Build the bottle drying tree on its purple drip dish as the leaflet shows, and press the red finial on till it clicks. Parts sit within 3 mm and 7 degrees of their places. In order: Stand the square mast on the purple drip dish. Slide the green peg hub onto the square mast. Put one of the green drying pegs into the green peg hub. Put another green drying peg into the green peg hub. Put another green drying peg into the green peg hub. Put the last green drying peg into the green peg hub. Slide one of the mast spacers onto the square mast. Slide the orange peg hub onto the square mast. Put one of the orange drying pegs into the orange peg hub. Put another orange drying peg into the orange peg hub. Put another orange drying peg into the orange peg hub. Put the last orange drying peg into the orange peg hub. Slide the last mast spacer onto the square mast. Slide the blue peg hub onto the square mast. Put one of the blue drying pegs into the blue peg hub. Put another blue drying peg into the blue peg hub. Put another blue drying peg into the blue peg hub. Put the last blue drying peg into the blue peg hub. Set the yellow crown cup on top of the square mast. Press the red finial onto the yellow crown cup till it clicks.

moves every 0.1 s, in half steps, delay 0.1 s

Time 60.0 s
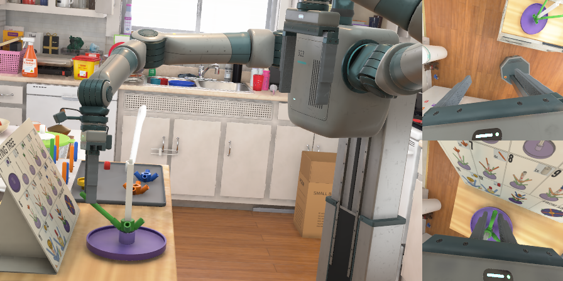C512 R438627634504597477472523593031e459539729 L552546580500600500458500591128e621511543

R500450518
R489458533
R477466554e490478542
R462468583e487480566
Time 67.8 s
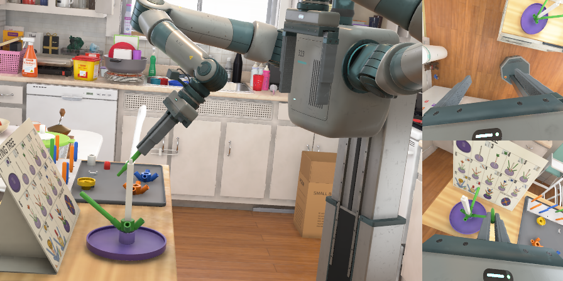C512 R466603660437577490470488595012e460517732 L552546580500600500458500591128e621511543

R594564420e548570356
R588566423499500504500e550570376 Le496504499
R579560431e548566396
R562554445e542556422
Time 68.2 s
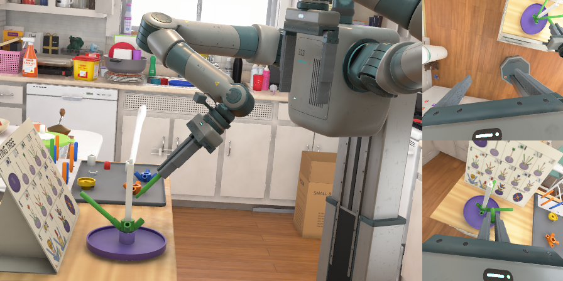C512 R481613647434574491472487595012e467527708 L552546580500600500458500591128e621510543

R541542459e530540447
R520528477
R506518490
hold
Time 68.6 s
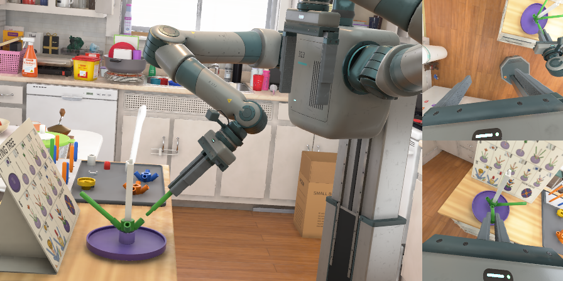C512 R487621639433574490472487595012e473536696 L552546580500600500458500591128e620511543

hold
hold
hold
hold
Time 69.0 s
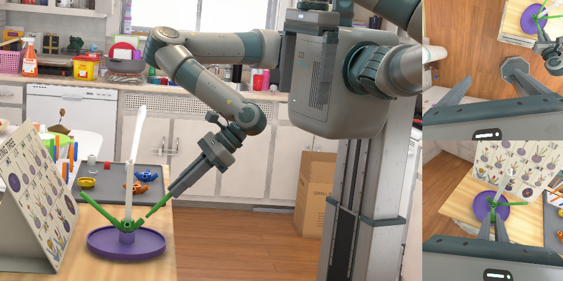C512 R487621639434574490471487595012e474536696 L552546581500600500458500591128e620511543

hold
R499498504
hold
hold
hold
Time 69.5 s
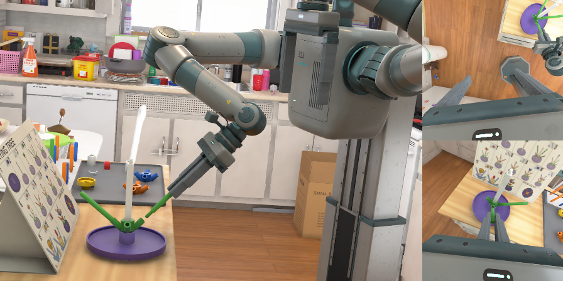C512 R487621639434574490471487595012e473536697 L552546581500600500458500591128e620511543

R496502505
R490506505
R486510504
R485514502
R483516501
